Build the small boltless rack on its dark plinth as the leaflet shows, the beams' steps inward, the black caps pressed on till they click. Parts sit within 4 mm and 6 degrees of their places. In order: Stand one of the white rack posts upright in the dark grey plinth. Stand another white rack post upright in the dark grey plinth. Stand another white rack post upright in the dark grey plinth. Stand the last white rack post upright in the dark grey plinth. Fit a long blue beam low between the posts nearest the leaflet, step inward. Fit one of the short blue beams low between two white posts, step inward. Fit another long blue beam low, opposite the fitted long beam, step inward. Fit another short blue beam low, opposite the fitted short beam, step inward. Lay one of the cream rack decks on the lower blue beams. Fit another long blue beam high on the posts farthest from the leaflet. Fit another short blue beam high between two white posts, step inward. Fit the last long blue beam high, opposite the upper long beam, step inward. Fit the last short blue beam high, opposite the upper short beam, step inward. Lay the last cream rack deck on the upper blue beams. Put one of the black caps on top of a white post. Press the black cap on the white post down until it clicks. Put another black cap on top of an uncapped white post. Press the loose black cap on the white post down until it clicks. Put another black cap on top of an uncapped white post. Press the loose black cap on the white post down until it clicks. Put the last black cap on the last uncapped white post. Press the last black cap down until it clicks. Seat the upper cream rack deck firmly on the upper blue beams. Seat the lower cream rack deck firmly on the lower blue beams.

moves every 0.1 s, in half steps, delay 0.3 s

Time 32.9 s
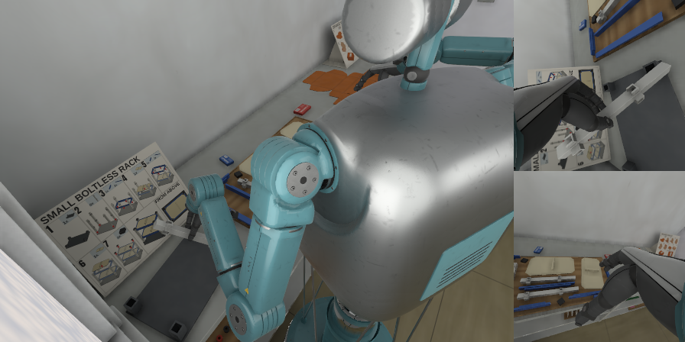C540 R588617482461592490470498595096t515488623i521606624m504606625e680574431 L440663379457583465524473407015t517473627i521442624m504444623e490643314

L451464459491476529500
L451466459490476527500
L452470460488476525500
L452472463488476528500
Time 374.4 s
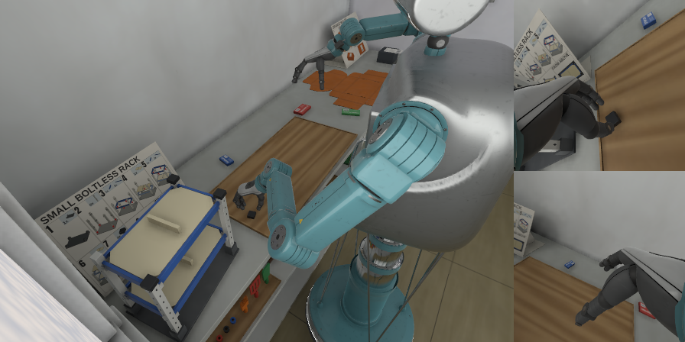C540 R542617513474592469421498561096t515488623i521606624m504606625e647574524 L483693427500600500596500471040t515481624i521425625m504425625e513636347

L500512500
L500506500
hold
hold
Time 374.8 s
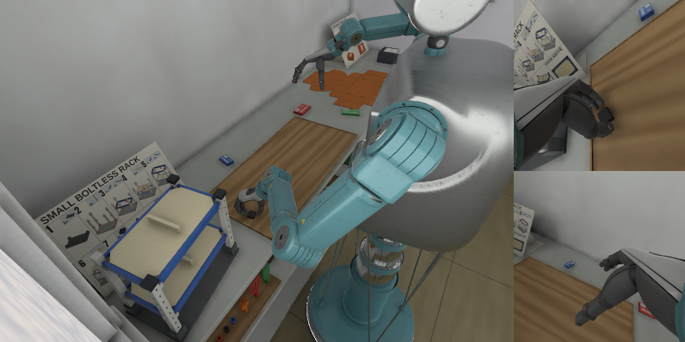C540 R542617513474592469421498561096t515488623i521606624m504606625e647574524 L483699427500600500596500471040t515481624i521425625m504425625e515637348

hold
Lt500490500i500510500m500510500
hold
hold
hold
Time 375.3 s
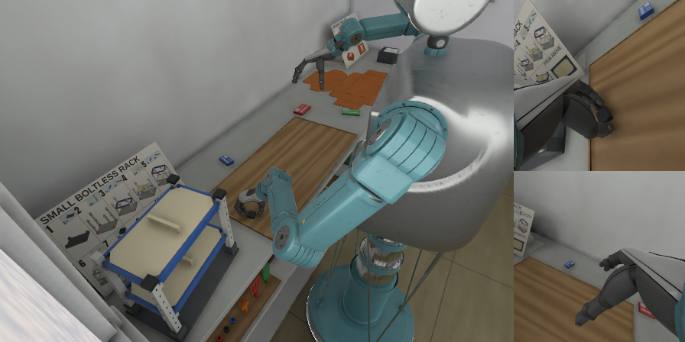C540 R542617513474592469421498561096t515488623i521606624m504606625e647574524 L483700427500600500596500471032t515477624i521430625m504430626e515637348

Lt499496500i500503500m500503499
Lt499494500i501504500m500504499
Lt499492500i501506500m501505499
Lt499490499i501506499
Lt500488498i500506498m501505498
Lt500487496i499506497
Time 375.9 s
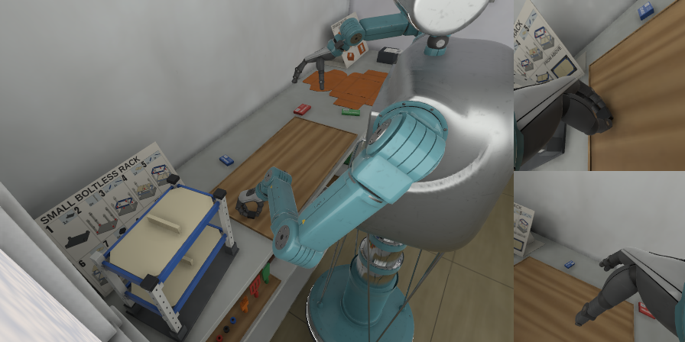C540 R542617513474592469421498561096t515488623i521606624m504606625e647574524 L483699427500600500596500471023t515473625i521435626m504435626e515637348

L500502500
hold
hold
L500476500
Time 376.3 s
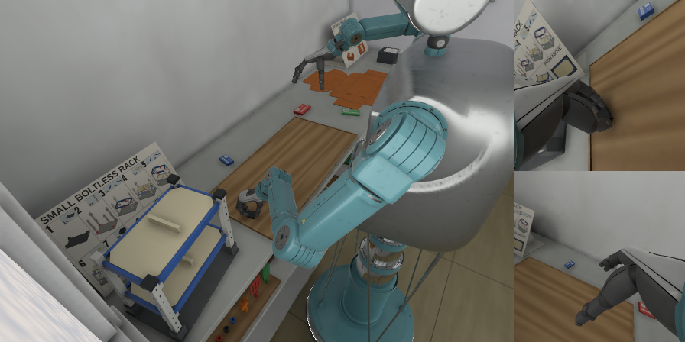C540 R542617513474592469421498561096t515488623i521606624m504606625e647574524 L483699427500600500596500471022t514472625i522435625m505435626e515637348

L496450498
L491434494e476480487
L486430490e471476486
L477418485497502500500
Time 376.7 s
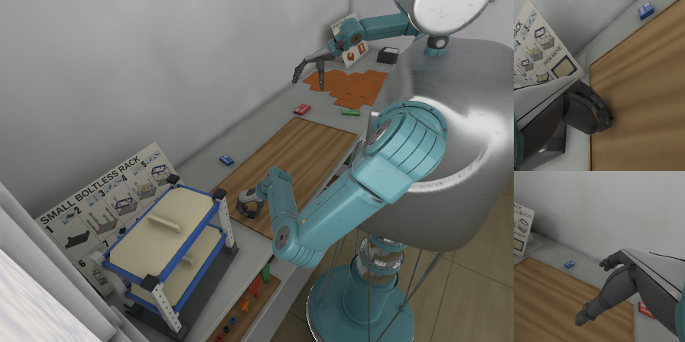C540 R542617513474592469421498561096t515488623i521606624m504606625e647574524 L483696427500600500596500471022t514472625i521435625m505435625e514636347

L465410478496504501500
L457404474497504502500
L454404474497502502500
L453404472497502502500e461456479
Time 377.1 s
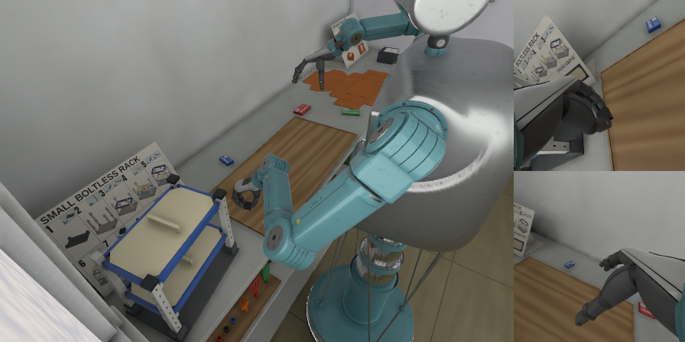C540 R542617513474592469421498561096t515488623i521606624m504606625e647574524 L478678424500600499595500469022t514472625i521435625m505435625e507631343

L449406470498504504500
L447410467
L445412463497502502500
L442414460497502502500
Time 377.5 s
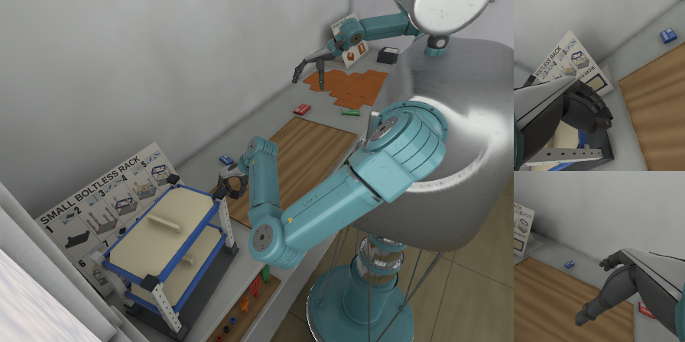C540 R542617513474592469421498561096t515488623i521606624m504606625e647574524 L470660419498600497595501468022t514472625i521435625m505435625e499622339

L441416458497502502500
L438422453498502504500
L435426450498504504500
L432430445e486450463
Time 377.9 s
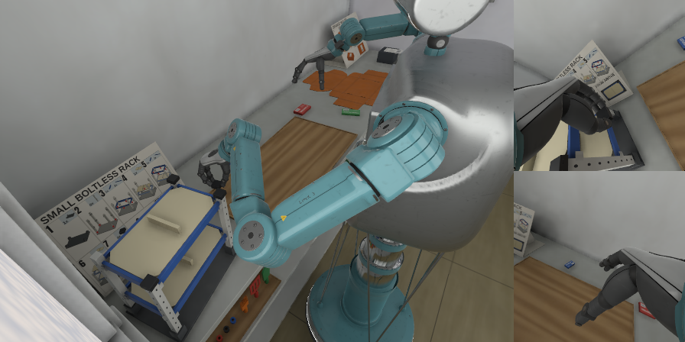C540 R542617513474592469421498561096t515488623i521606624m504606625e647574524 L458642411496600496594503466022t514472625i521435625m505435625e494613334

L431436441500502503500
L429446435498502504500
L429456430498504504500
L428466426499504506500
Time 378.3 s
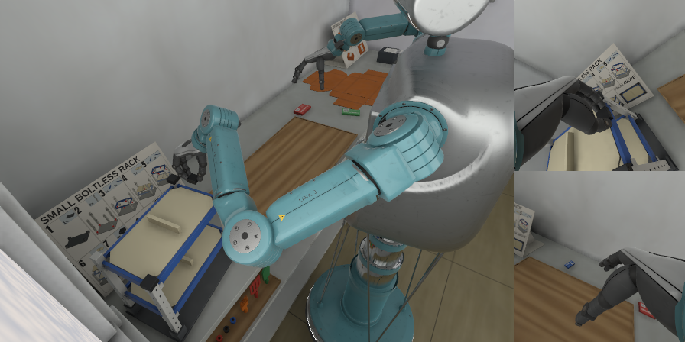C540 R542617513474592469421498561096t515488623i521606624m504606625e647574524 L444626400493600495593504464022t514472625i521435625m505435625e491603327

L429476420499502506500
L431488416499502506500
L432500414499502506500
L433514413499502506500
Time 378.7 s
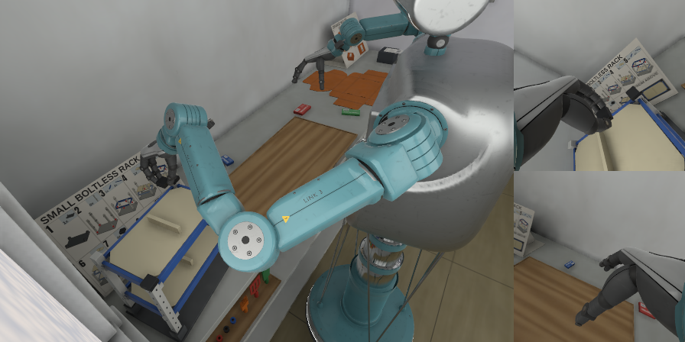C540 R542617513474592469421498561096t515488623i521606624m504606625e647574524 L427617383490599494592507461022t514472625i521435625m505435625e492597319

L438524412499502506500
L442532414499504506500
L446534416499502506500
L451534424499502506500
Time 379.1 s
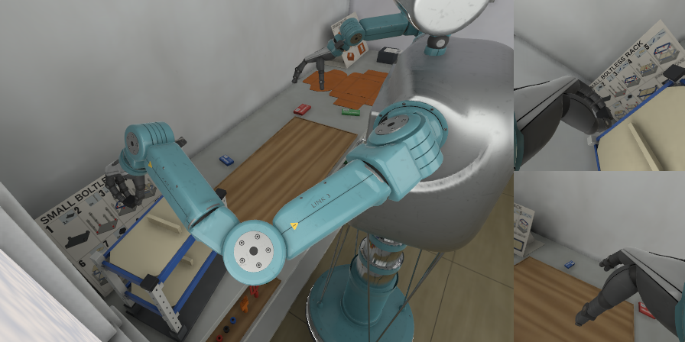C540 R542617513474592469421498561096t515488623i521606624m504606625e647574524 L415619367487599493591509460022t514472625i521435625m505435625e495595313

L458530437500502507500
L471528459
L486526480
L495518493
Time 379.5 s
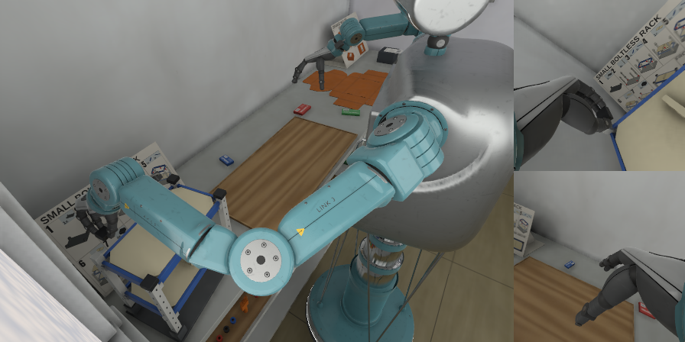C540 R542617513474592469421498561096t515488623i521606624m504606625e647574524 L404625350483598493590512458022t514472625i521435625m505435625e496595311

L498510497
hold
L500504500
hold
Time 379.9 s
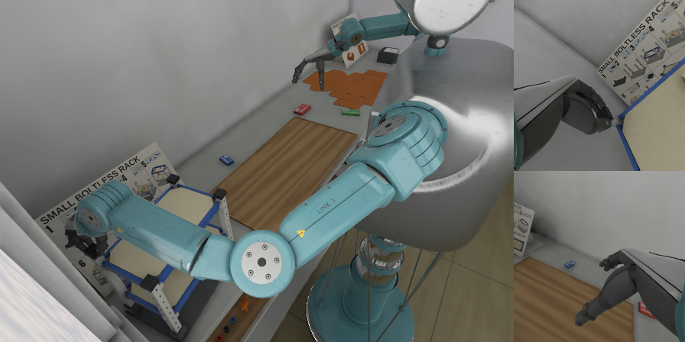C540 R542617513474592469421498561096t515488623i521606624m504606625e647574524 L401630346482598494589514458022t514472625i521435625m505435625e496597311

hold
hold
hold
hold
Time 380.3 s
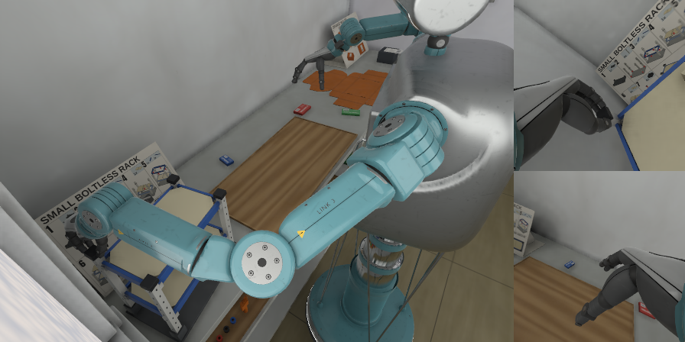C540 R542617513474592469421498561096t515488623i521606624m504606625e647574524 L400631346482598494589514458022t514472625i521435625m505435625e496597311

L501500502
L502502503497500500500
L501504502
L501506502
hold
L500502500
L497502500
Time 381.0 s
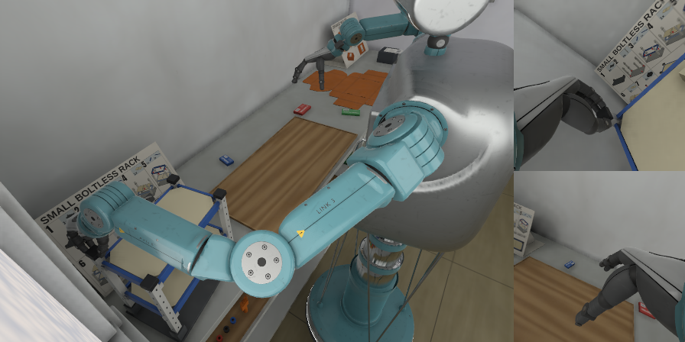C540 R542617513474592469421498561096t515488623i521606624m504606625e647574524 L401631346482598492590513457022t514472625i521435625m505435625e496597311

L494502499
hold
L497500500500500497500
L499502498501500492500
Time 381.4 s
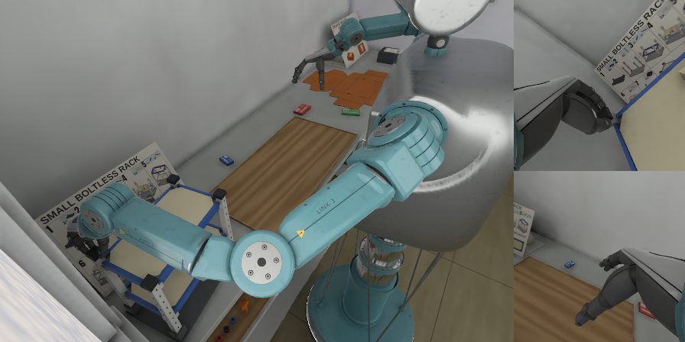C540 R542617513474592469421498561096t515488623i521606624m504606625e647574524 L400632346482598492590513457022t514472625i521435625m505435625e496597312

L496504498504500485500
L494504499506500481500
L494504499508500480500
L496504498506500484500
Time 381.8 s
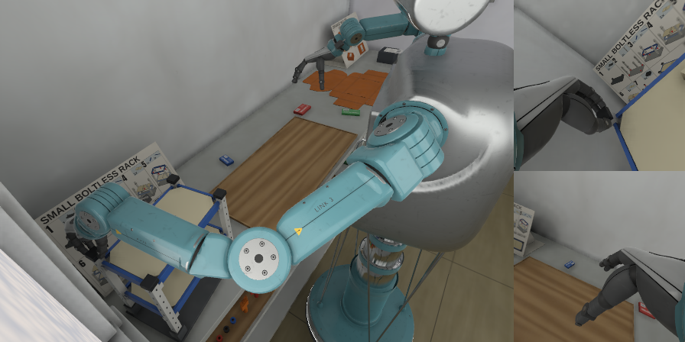C540 R542617513474592469421498561096t515488623i521606624m504606625e647574524 L400632346488599494590509458022t514472625i521435625m505435625e494596314

L497502500504500488500
L500502500501500492500
hold
L500500500502500499500
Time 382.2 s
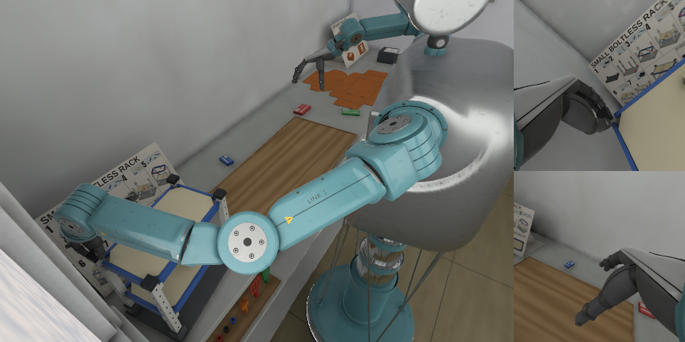C540 R542617513474592469421498561096t515488623i521606624m504606625e647574524 L400633346500600498591499458022t514472625i521435625m505435625e490594321

hold
hold
hold
Lt501515500i500486500m500487500
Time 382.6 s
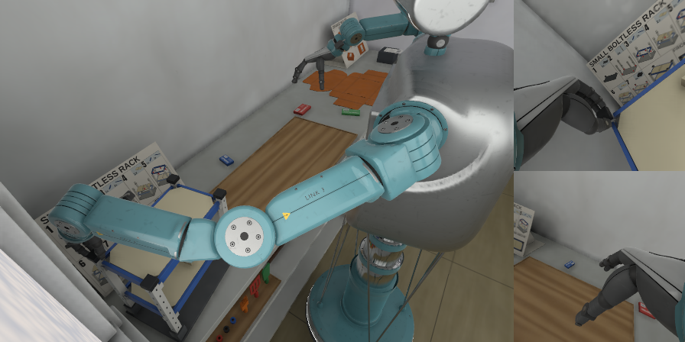C540 R542617513474592469421498561096t515488623i521606624m504606625e647574524 L400633346502600499591498458022t514472625i521435625m505435625e490593322

Lt503520498i499488499m501486499
Lt505519498i499489498m501487498
Lt501510499i500494500m500494500
Lt498497501i500499501m499501501
Lt497492501i500501501m499503501
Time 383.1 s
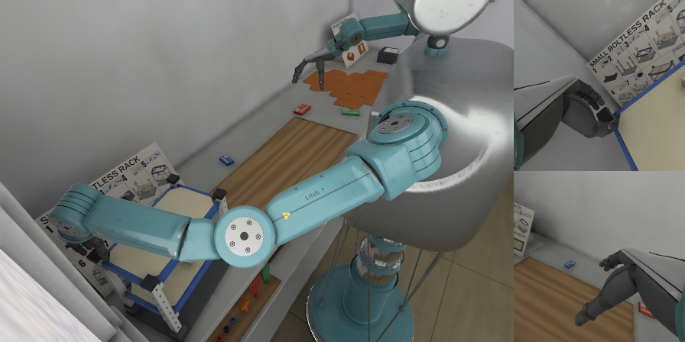C540 R542617513474592469421498561096t515488623i521606624m504606625e647574524 L400633346502600499591498458049t517488624i521424624m506422625e490593322

Lt498491501i500503501m499504501
Lt500494500m499502500
Lt500496500
Lt500498500m500501500
